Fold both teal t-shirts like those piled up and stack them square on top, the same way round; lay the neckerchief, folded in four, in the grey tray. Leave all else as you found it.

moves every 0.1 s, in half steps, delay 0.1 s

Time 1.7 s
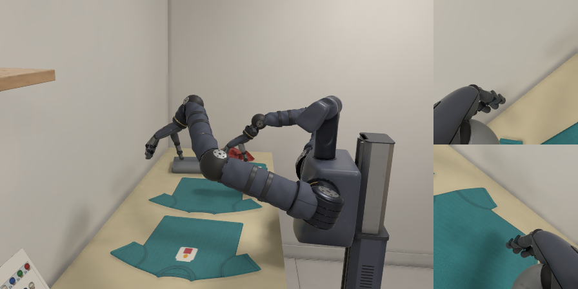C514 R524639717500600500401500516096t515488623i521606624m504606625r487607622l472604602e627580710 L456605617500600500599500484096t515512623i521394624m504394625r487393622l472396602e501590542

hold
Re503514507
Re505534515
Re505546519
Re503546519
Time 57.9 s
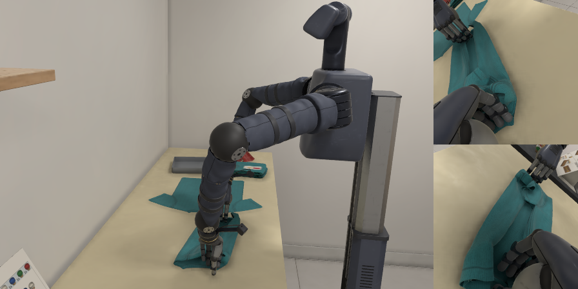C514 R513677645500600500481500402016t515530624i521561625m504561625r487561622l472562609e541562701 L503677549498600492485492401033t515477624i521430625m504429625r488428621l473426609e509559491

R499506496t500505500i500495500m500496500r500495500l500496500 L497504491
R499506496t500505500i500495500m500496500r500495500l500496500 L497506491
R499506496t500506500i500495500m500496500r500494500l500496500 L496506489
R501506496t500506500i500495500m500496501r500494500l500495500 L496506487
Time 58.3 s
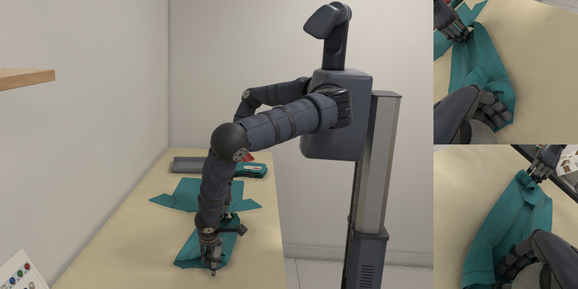C514 R513677644500600500480500402006t514534625i521556626m504556625r487555622l472557609e540562700 L503677548499600493485493401034t515477624i521427625m504428625r488428621l473426609e509559490

Rt501507499i500494499m500496500r500494500l500495500 L496506487i500501500
Rt501502499i500494499m500495500r500495499l500495500 L496506487
Ri500494499m500495500l501496500 L497506485i500502500
Rm500495500 L497504485
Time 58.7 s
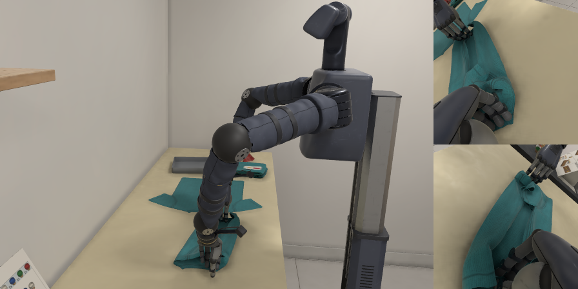C514 R513677644500600500480500402000t515536625i521552626m504551626r487548622l472551609e540562700 L502677545498600493485493401034t515477624i521428625m504428625r488428621l473426609e510559488

Rt501511497m500499499 L496504487
Rt502523492i499491496m501497497 L496506487m500501501
Rt504533486i498486493m501494496 L496504489
Rt504533485i498484492 L496504487
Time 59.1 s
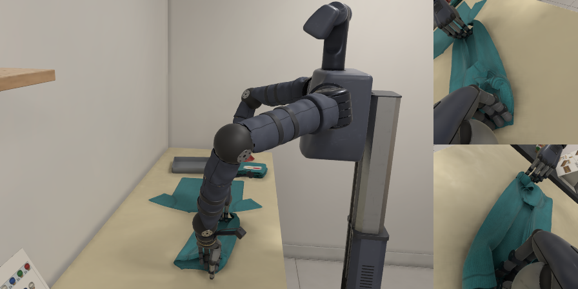C514 R513677644500600500481500402000t515537625i522551626m504550625r487547621l473549609e540562700 L502677543498600493485492401034t515477624i521429625m504429625r488428621l473426609e511559486

Rm500493496 L496506487i501501500
L498506489
R500506500 L498506489
L497506491
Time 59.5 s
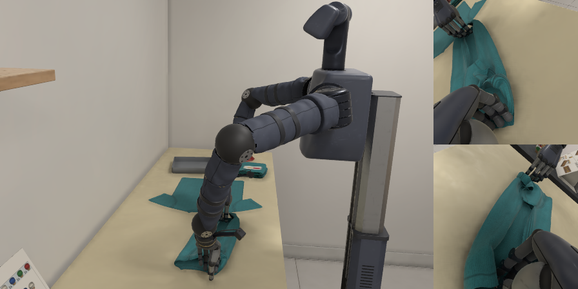C514 R513677644500600500481500402000t515539624i521552626m503549624r487547621l473549609e540562700 L501677541498600493485492401033t515477624i522429625m504429626r488428621l473426609e512559485

Li500500501m500501500
hold
Li499500500
L499506496m500500499
R500502500
R498490498502500500500
R499476494
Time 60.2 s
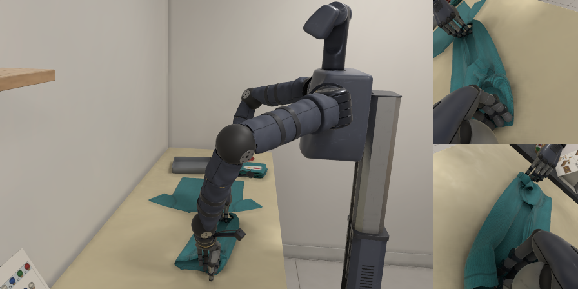C514 R513677644500600500481500402000t515539624i521552626m503549624r487547621l473549609e540562700 L501677540498600493485492401033t515477624i521429625m504429625r488428621l473426609e512559485

R498464489504500499500
R496458487504500499500
R495454483504500499500e492460499
R495454481504500499500e494464499 Li500499500
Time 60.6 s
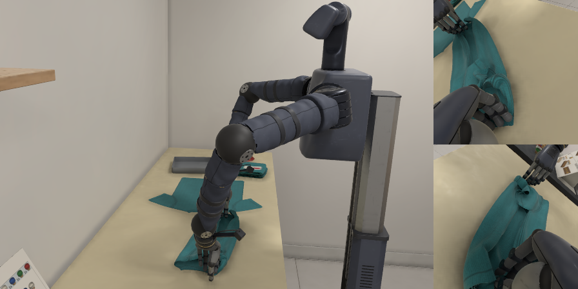C514 R512671642500600502481502402000t515539624i521552626m503549624r487547621l473549609e537554699 L501677540499600492485492401033t515477624i521429625m504429625r488428621l473426609e512559485

R494454477506500499500e491462494 Lm500500501
R495454473506500499500e490462490
R492452466507500497500e485458483
R490452464509502497500e480460476
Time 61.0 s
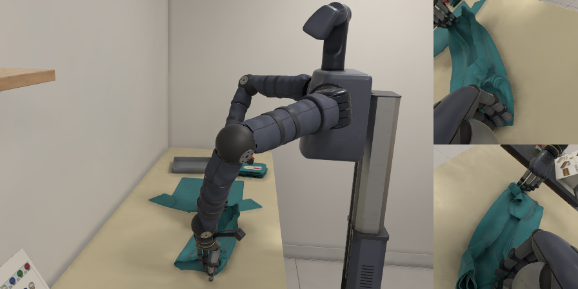C514 R512660637501600506481506402000t515539624i521552626m503549624r487547621l473549609e535546698 L501677540499600492485492401033t515477624i521429625m504429625r488428621l473426609e512559485

R491454458511502498500e475456467
R488452451511502498500e469452454
R489460447511502498500e467458445 Li500499501
R487466445511502498500e471466448
